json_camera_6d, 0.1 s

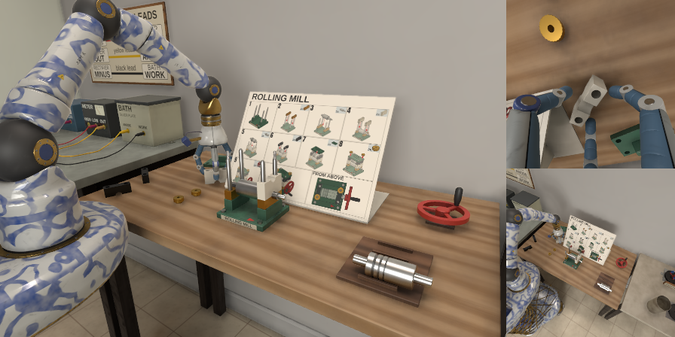R -118 9 1029, 4 94 34, -17 -33 93, 62, tips 0 -39 146, 34 20 147, -34 20 147. Base. Camera 383, -4 -94 -33
{"arm": {"position": [-0.118, 0.009, 1.029], "rotation": [-0.984, 0.094, -0.148, -0.171, -0.326, 0.930], "gripper": 0.062, "thumb": [0.000, -0.039, 0.146], "index": [0.034, 0.020, 0.147], "middle": [-0.034, 0.020, 0.147]}, "base": [0.000, 0.000, 0.000]}

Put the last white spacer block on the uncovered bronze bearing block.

{"arm": {"position": [-0.118, 0.008, 1.029], "rotation": [-0.985, 0.093, -0.148, -0.171, -0.326, 0.930], "gripper": 0.044, "thumb": [0.000, -0.028, 0.146], "index": [0.024, 0.014, 0.147], "middle": [-0.024, 0.014, 0.147]}, "base": [0.000, 0.000, 0.000]}
